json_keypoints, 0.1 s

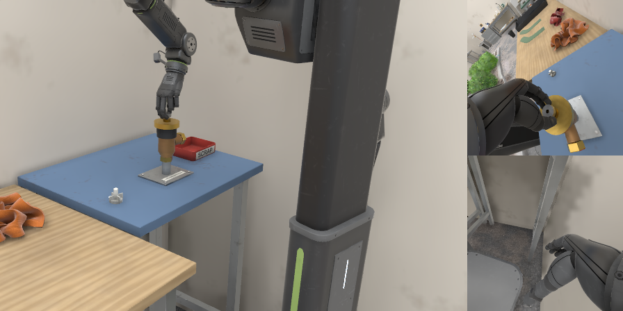R 107 -243 634, -7 36 -93, 98 -15 -13, 81, tips 13 -10 103, 18 89 104, 3 90 105, -11 90 102, -24 88 86. L 433 80 1014, 9 -15 -98, 47 -86 18, 21, tips 13 -22 105, 20 -55 105, 6 -56 106, -8 -34 55, -18 -33 50. Base. Camera -701 929 1402, 67 -66 -34, -69 -72 6
{"right": {"points": [115.3, -286.2, 746.0, 57.2, -235.3, 641.3, 155.8, -250.0, 627.7], "thumb": [12.6, -10.4, 103.3], "index": [17.7, 89.0, 104.3], "middle": [3.3, 89.6, 105.3], "ring": [-10.5, 89.9, 102.2], "little": [-23.6, 87.9, 85.7]}, "left": {"points": [422.6, 98.6, 1132.1, 442.8, 62.8, 1017.6, 423.6, 97.7, 1010.4], "thumb": [12.6, -22.4, 105.2], "index": [20.0, -55.5, 105.3], "middle": [5.7, -55.6, 105.6], "ring": [-8.0, -34.2, 55.3], "little": [-17.6, -33.2, 50.3]}, "base": [0.0, 0.0, 0.000]}

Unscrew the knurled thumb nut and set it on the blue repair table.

{"right": {"points": [115.2, -286.3, 746.0, 57.3, -235.3, 641.2, 155.9, -250.1, 627.9]}, "left": {"points": [421.6, 98.3, 1132.0, 439.3, 69.9, 1016.0, 426.5, 91.2, 1011.6], "thumb": [12.6, -25.6, 104.1], "index": [20.1, -52.4, 104.9], "middle": [5.7, -50.9, 105.5], "ring": [-8.0, -34.4, 55.3], "little": [-17.8, -33.2, 49.6]}, "base": [-0.1, 0.0, 0.000]}
